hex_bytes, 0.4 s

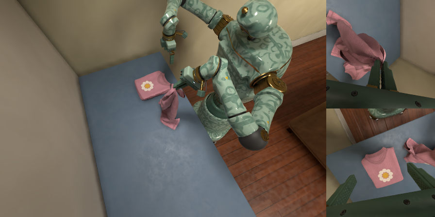R 20 672 711, 0 100 0, 27 0 -96, 110. L 52 604 429, -67 73 10, -72 -68 11, 5. Base. Camera 971, -2 89 46, 100 2 0

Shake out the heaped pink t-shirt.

800800800800800800000928ACF5AD6E7801805F07800800800
